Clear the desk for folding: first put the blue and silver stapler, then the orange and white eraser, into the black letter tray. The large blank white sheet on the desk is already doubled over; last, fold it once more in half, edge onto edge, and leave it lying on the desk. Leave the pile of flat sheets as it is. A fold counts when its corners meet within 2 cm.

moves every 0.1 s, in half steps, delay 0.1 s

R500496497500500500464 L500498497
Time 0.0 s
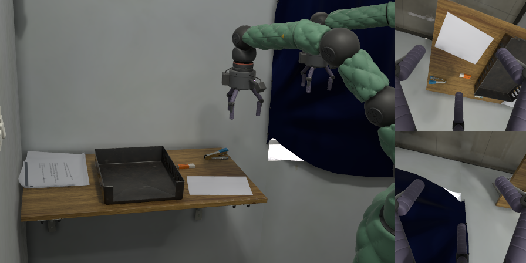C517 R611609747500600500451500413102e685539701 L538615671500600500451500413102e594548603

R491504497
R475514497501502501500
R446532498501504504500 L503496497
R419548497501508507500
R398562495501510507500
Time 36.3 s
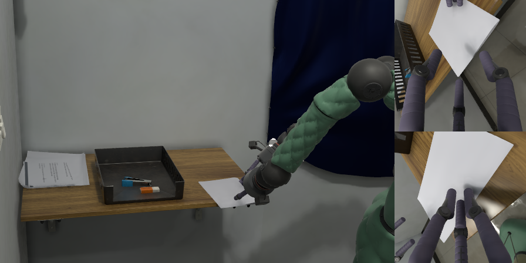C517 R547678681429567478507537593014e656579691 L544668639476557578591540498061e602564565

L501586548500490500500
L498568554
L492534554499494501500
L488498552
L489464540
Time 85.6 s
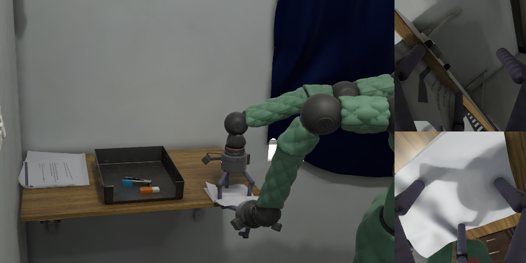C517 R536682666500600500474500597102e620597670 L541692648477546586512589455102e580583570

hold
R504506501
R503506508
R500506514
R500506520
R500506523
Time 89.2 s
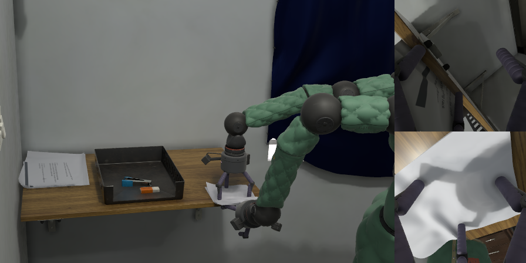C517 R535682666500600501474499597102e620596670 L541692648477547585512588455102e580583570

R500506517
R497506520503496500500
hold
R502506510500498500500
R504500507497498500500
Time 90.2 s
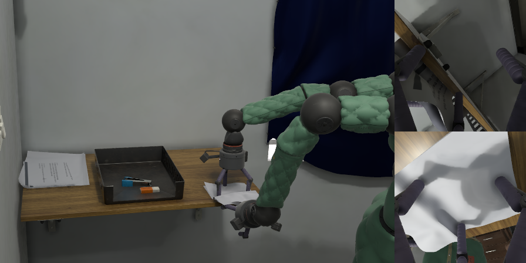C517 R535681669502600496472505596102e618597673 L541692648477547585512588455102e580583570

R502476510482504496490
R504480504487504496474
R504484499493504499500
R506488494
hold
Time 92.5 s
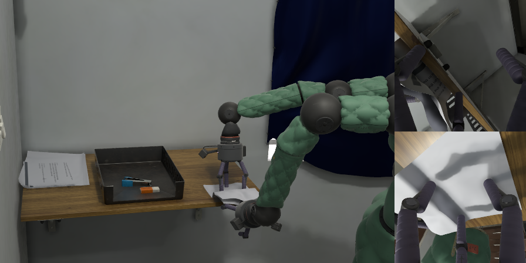C517 R535677670506597477475524594076e616598679 L541692648477547585512588455102e580583570

hold
hold
R504500501500500500507
R504500499e499514496
R504500496501500501508
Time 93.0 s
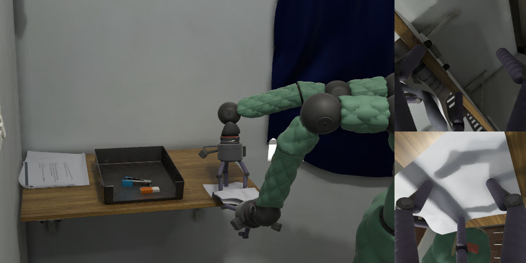C517 R535677670506597476475525594087e616598679 L541692648477547585512588455102e580583570

R506502491503500500500
R506502489504500501508
R506504489509500503500
R507506487511500503500
R507508487514500506500
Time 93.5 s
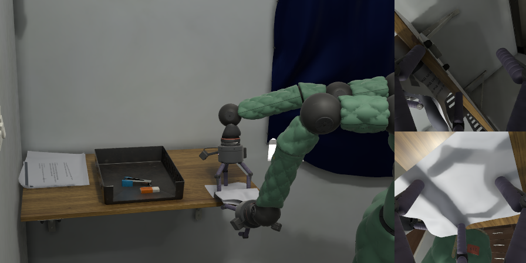C517 R535678668506598479475522594102e617599677 L541692648477547585512588455102e580583570

R507510487517500505500
R506510491518500504500
R504512496520500505500
R503512497520500505500
R503512497517500505500
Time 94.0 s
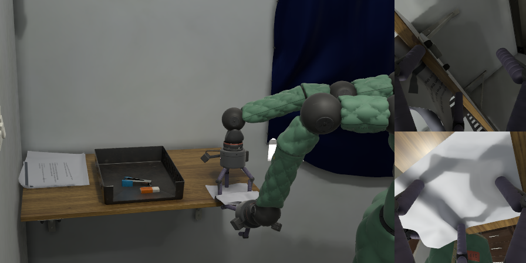C517 R536681666503599490474510596102e619597673 L541692648477547585512588455102e580583570

R504512499516500504500
R504510499511500503500
R504508499507500501500
R504506501
hold
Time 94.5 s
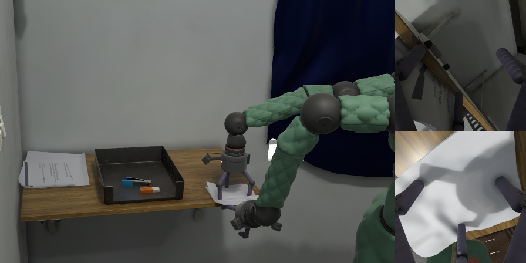C517 R536682666500600501474499597102e620597670 L541692648477547585512588455102e580583570

hold
R500506506
R496506510
R494506511
R497504509
R500498506
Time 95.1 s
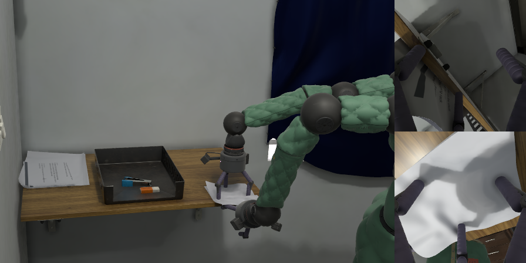C517 R535682667500600500474500597102e619597671 L541692648477547585512588455102e580583570

R503490503503500500490
R503484500
R503482497
hold
hold
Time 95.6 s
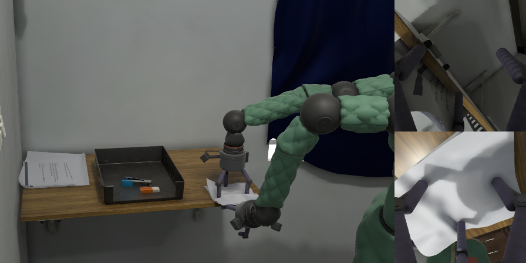C517 R535681667500600502474498597092e619597670 L541692648477547585512588455102e580583570

R503498500493500499500
R501500501487500499500
R503504503486500497500
R503506503486500497500
hold
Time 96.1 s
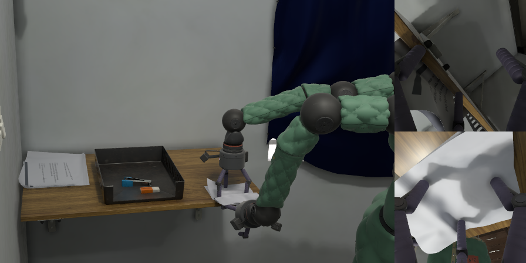C517 R534681667501600496474504597092e619597672 L541692648477547585512588455102e580583570

R504506499494500497497
R504506499497500497508
hold
R506506497496498499510
hold
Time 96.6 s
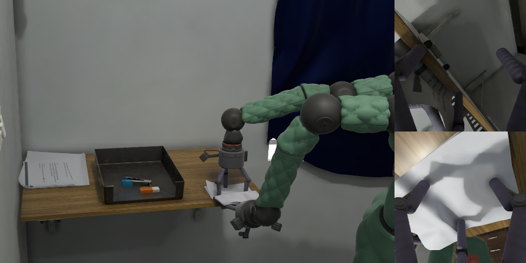C517 R534680667502600494475506597091e618597672 L541692648477547585512588455102e580583570

R504506499497498500497
R504500501497500500490
hold
hold
hold
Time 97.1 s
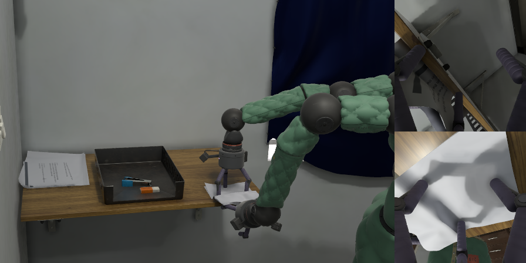C517 R534680667501600493474507596091e618597673 L541692648477547585512588455102e580583570

hold
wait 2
R506500500487500496500
R504494501477500492490
R503488508470500490500
R503484514467500490490
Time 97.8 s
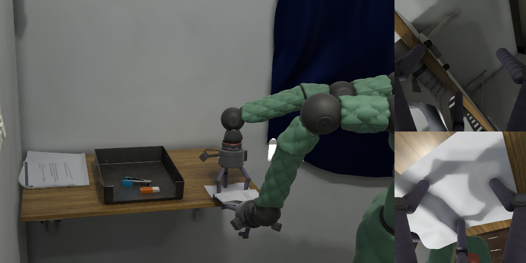C517 R534680667502599490474511596092e618598674 L541692648477547585512588455102e580583570

R502482518470500493500
R500482520479500496500
R502482513491500497500
hold
R503490503501500501489
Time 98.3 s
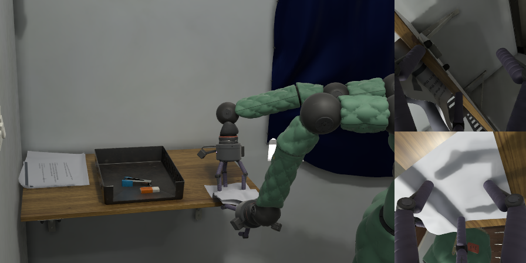C517 R534677670507596474475527593081e615600679 L541692648477547585512588455102e580583570

hold
hold
hold
hold
R511496494503500500500
R515494490504500501500
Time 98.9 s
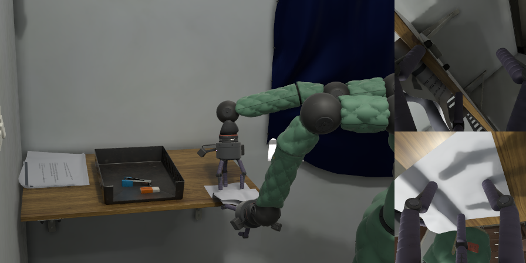C517 R534676671506596475475526593071e616599679 L541692648477547585512588455102e580583570

R515498490501500501500
R511504494497500500500
R506514500496500499500
R504518501496500499500
hold
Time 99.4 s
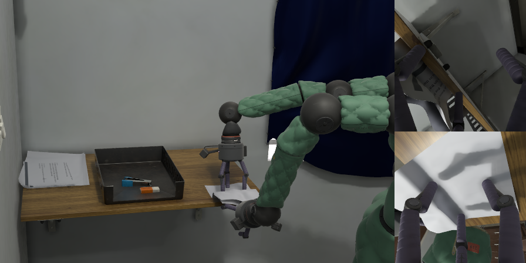C517 R535677669506597475475526593071e617598679 L541692648477547585512588455102e580583570

R506514497496500499507
R507512493
R508512489497498497514
R508510486499498499500
R508508486500500500515
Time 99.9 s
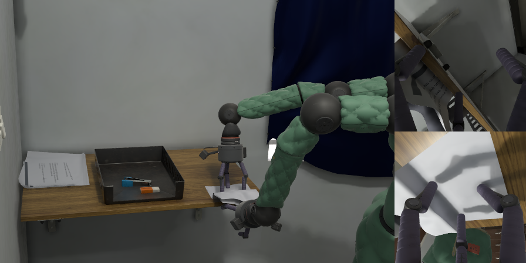C517 R535678669506596474475527593076e617599679 L541692648477547585512588455102e580583570

R507504487503500500500
R507504487506500503507
R508508486509500503500
R508508486510500504500
R507512487511500503500
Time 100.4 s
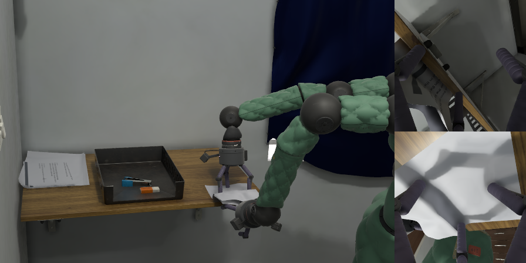C517 R536680667506597477475524594100e617598677 L541692648477547585512588455102e580583570

R507512490514500503500
R506514494514500503500
R506514494514500503500
R507514496514500503500
R507514496514500503500
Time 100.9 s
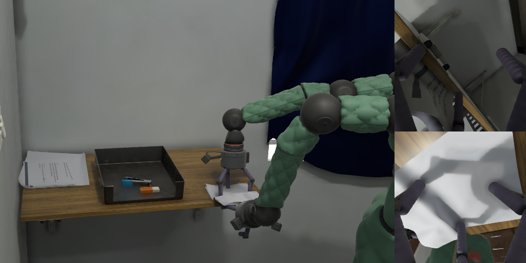C517 R536681665503599487475513596100e619596674 L541692648477547585512588455102e580583570

R506512497514498503500
R506510497511498503500
R506508497511500503500
R504508499511500503500
hold
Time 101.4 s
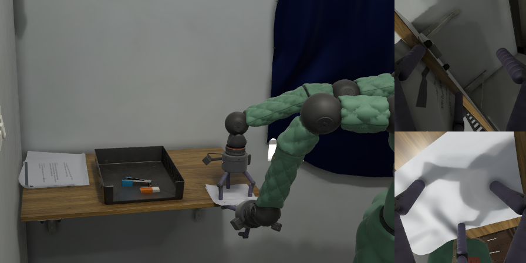C517 R536682665500600497474503597101e620595671 L541692648477547585512588455102e580583570

hold
hold
hold
hold
R503508503501498501500
R500508508501496501500
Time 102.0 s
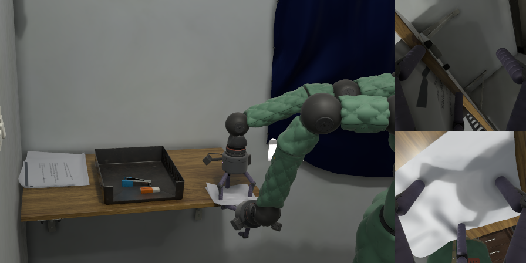C517 R536682665500600501474499597102e620595670 L541692648477547585512588455102e580583570

R499508513501494501500
R497508517501494501500
hold
R502506510
R501500507497498500500
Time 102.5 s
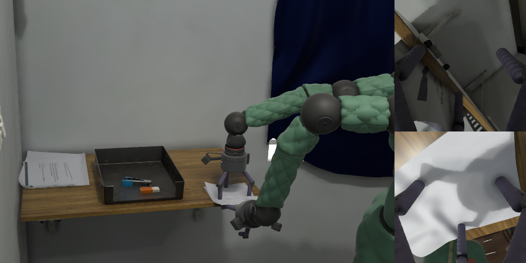C517 R535682667500600500471500596102e620596671 L541692648477547585512588455102e580583570

R501492507496500499500
R500484511489500497500
R500476514483500495500
R499472518477502495500
R499472521477504495490
